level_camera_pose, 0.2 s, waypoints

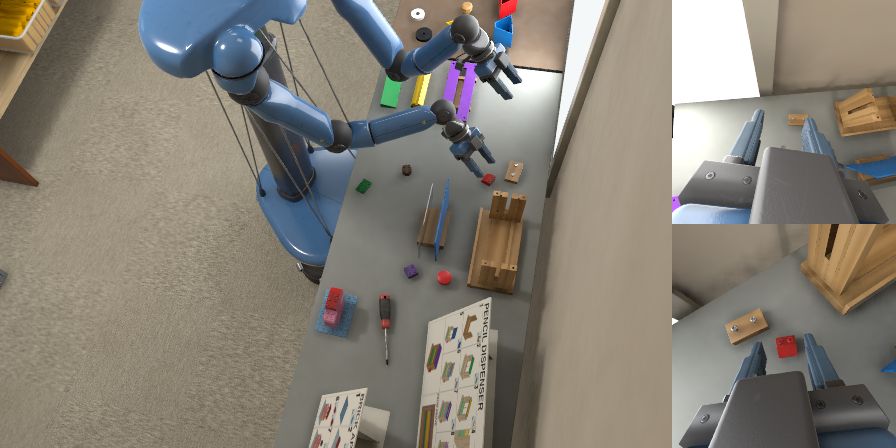R 240 1713 1020, 55 70 -45, -63 0 -77, 50. L 307 1483 1135, 59 73 -35, -51 0 -86, 50. Base. Camera 1779, -11 89 44, 99 13 0
R560928505555570455437500423050 L577871534559573465449500414050 B500500500

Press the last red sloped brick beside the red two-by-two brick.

R562931504555570455437500423042
